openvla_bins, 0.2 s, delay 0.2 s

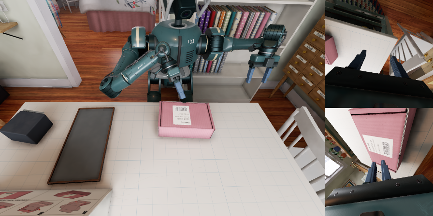R 87 -54 652, 40 91 14, -2 -14 99, 14. L 459 -135 724, -1 85 53, 100 -2 6, 70. Base. Camera 584, 3 -68 -74

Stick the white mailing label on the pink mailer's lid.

127 144 123 139 124 134 0 128 128 128 128 128 128 163 128 128 128
